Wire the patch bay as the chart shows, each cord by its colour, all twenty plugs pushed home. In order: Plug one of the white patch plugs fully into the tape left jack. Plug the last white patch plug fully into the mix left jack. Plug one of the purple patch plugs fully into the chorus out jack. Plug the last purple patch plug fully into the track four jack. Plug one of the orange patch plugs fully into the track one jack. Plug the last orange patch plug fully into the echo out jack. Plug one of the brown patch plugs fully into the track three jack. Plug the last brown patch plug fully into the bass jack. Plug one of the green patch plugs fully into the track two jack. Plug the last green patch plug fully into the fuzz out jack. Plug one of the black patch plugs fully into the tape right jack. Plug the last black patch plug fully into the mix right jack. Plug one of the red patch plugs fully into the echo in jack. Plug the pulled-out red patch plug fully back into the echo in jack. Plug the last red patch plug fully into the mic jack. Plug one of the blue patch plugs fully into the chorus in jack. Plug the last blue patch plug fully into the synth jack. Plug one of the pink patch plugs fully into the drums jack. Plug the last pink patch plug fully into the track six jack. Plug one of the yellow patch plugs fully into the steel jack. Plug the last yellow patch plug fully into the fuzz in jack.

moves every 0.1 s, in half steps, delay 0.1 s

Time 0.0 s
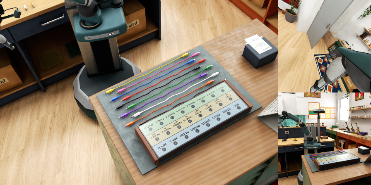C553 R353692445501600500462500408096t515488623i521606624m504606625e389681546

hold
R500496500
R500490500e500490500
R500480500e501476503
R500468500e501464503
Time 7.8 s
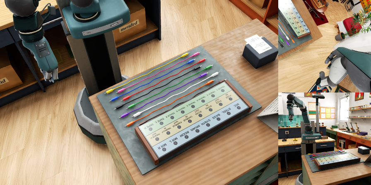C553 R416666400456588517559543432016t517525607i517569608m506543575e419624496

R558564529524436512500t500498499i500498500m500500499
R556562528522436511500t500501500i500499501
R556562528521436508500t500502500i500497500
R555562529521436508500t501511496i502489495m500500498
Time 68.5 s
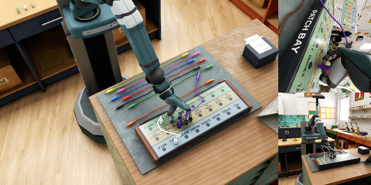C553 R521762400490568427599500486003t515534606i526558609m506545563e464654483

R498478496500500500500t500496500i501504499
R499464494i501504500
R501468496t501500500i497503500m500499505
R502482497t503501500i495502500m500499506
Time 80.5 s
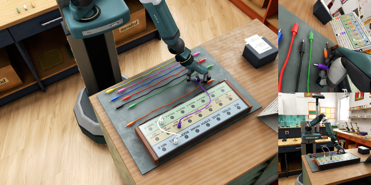C553 R549777466495597476598500479014t517527606i517567608m506543574e481651505

Ri501495500
Ri501495500
Rt500502500i500495500
Rt500503500i500495500
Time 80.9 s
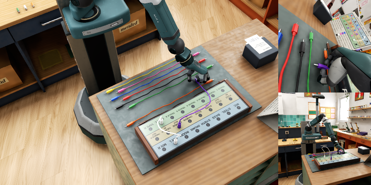C553 R549777466495597476598500479007t517530606i518561608m506543574e481651505

Rt500504500i500495500
Rt501504500i501495500
Rt501502499i501497498m500500499
Rt501506496i501494495m500500497
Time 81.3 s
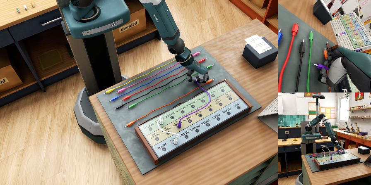C553 R549777466495597476598500479003t517532607i518557609m506543574e481651505

Rt501510494i502491493
Rt501509495m500500497
R498502499t501510495i502490495m500500497
Rm500500497
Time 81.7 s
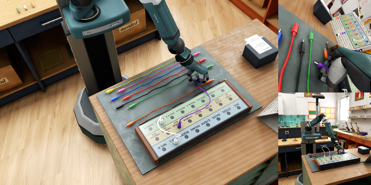C553 R549777466495597476598500479001t519534606i519557607m507543570e481651505

R500500500m500500497
R500496500m500500497
R500490500
R499482502t500509495m500500497
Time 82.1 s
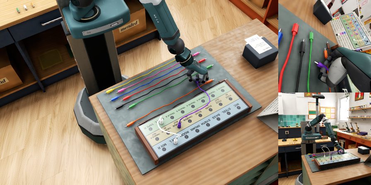C553 R549777466495597476598500479001t519534606i519556608m507543567e481651505

R499472502
R500474500
Rm500501498
hold
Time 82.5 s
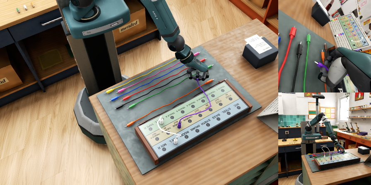C553 R549772466495597476598500479001t519534606i519556608m507544564e479648506

R500500500
hold
hold
R500468500498498499500
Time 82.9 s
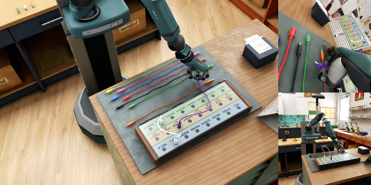C553 R549772466495597476598500479001t519534606i519556608m507544563e479648506

R500432500494494498500
R496398502491492499500
R491384499487490498500
R468380490478484497500
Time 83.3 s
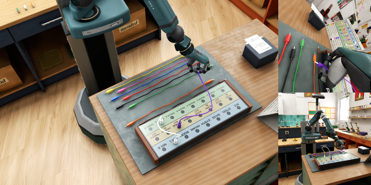C553 R548753466498595470599497484001t519534606i519556608m507544563e470636511

R439390476465480497500
R406420463451478497500
R385456451442478498500
R385484431434482503500
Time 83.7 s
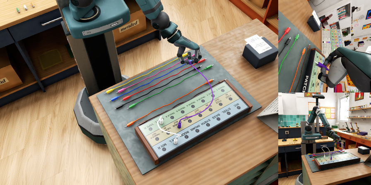C553 R528735457508577437600492504001t519534606i519556608m507544563e454623516

R406502414432486506500
R474518401448492507500
R545528395469496505500
R585540396485498504500
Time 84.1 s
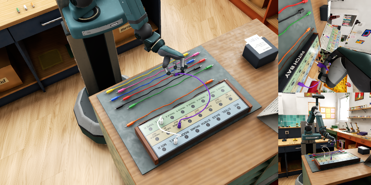C553 R528737436510554416599499511001t519534606i519556608m507544563e458629507

R593550407492498501500
R570564425496500499500
R543574442
R520568461500502500500
